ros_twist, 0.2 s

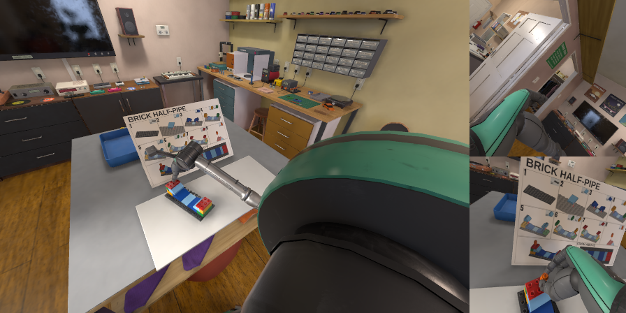R 538 -294 81, 23 26 -94, 77 -64 1, 3, tips 16 34 124, 16 58 125, 7 45 63, -10 44 56, -22 42 51. L 279 450 426, 84 -54 -2, -53 -82 -22, 96, tips 15 12 123, 21 -106 124, 4 -106 125, -13 -107 122, -28 -104 102. Base. Head -51 36. Camera 75 -67 554, 48 -63 -62, -78 -63 4

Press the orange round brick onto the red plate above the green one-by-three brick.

right_twist: {linear: {x: -0.005, y: -0.003, z: -0.008}, angular: {x: 0.00, y: 0.00, z: 0.00}}
right_gripper: {position: 0.000}
right_thumb: {thumb_x: 0.000, thumb_y: 0.000, thumb_z: 0.000}
right_index: {index_x: 0.000, index_y: 0.000, index_z: 0.000}
right_middle: {middle_x: 0.000, middle_y: 0.000, middle_z: 0.000}
right_ring: {ring_x: 0.000, ring_y: 0.000, ring_z: 0.000}
right_little: {little_x: 0.000, little_y: 0.000, little_z: 0.000}
left_twist: {linear: {x: 0.000, y: 0.000, z: 0.000}, angular: {x: 0.00, y: 0.00, z: 0.00}}
left_gripper: {position: 0.096}
left_thumb: {thumb_x: 0.000, thumb_y: 0.000, thumb_z: 0.000}
left_index: {index_x: 0.000, index_y: 0.000, index_z: 0.000}
left_middle: {middle_x: 0.000, middle_y: 0.000, middle_z: 0.000}
left_ring: {ring_x: 0.000, ring_y: 0.000, ring_z: 0.000}
left_little: {little_x: 0.000, little_y: 0.000, little_z: 0.000}
cmd_vel: {linear: {x: 0.000, y: 0.000}, angular: {z: 0.00}}
head: {pan: 0.00, tilt: 0.00}
